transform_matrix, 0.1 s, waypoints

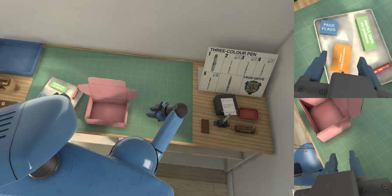R 487 -271 155, 24 59 -77, 93 -37 0, 30. L 544 284 62, 39 44 -81, 74 -67 0, 72. Base. Camera -94 -227 1381, 48 -1 -88, 9 -99 6
right matrix: 0.284 0.928 0.242 0.487 0.712 -0.373 0.595 -0.271 0.642 0.003 -0.767 0.155; gripper: 0.030
left matrix: 0.541 0.743 0.394 0.544 0.597 -0.669 0.442 0.284 0.592 -0.004 -0.806 0.062; gripper: 0.072
base: 0.000 0.000 0.000

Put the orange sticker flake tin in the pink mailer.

right matrix: 0.284 0.928 0.241 0.487 0.712 -0.373 0.595 -0.271 0.642 0.003 -0.766 0.156
left matrix: 0.544 0.737 0.401 0.550 0.592 -0.676 0.438 0.292 0.594 -0.001 -0.804 0.048
